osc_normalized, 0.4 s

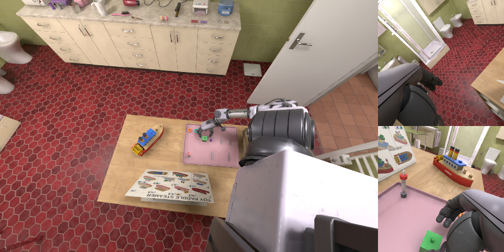R 194 -418 69, -10 33 -94, 96 27 -1, 47, tips 15 16 124, 23 78 125, 5 78 125, -11 40 66, -27 38 59. L 242 294 698, 0 0 -100, -100 0 0, 96, tips 15 12 123, 26 -105 124, 5 -106 125, -16 -106 122, -40 -102 103. Base. Head -69 65. Camera 181 -56 980, 15 -39 -91, -94 -35 0

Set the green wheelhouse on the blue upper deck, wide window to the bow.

[-0.009, 0.018, -0.113, -0.001, 0.000, 0.015, 0.01, 0.000, 0.000, 0.000, 0.000, 0.000, 0.000, 0.000, 0.000, 0.000, 0.000, 0.000, 0.000, 0.000, 0.000, 0.000, 0.000, 0.000, 0.000, 0.000, 0.000, 0.000, -1.00, 0.000, 0.000, 0.000, 0.000, 0.000, 0.000, 0.000, 0.000, 0.000, 0.000, 0.000, 0.000, 0.000, 0.000, 0.000, 0.000, 0.000, 0.000, 0.000, 0.000]
